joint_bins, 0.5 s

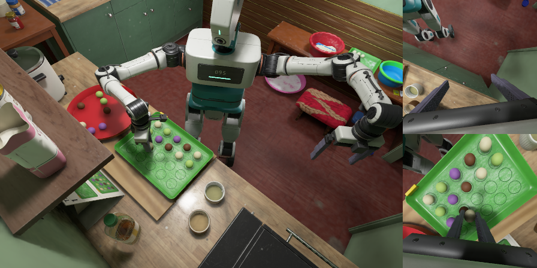R joints 91 53 -75 101 -87 105 -48, 457 -276 108, 0 -1 -100, 99 12 0, 33. L joints 139 45 -131 59 119 -104 5, 499 441 271, 0 0 -100, 0 100 0, 128. Torso joints 367. Base. Camera 918 -14 989, -53 -4 -85, -12 99 4

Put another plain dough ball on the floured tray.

111 108 116 123 112 106 140 87 128 128 128 128 128 128 128 255 128 128 128 128
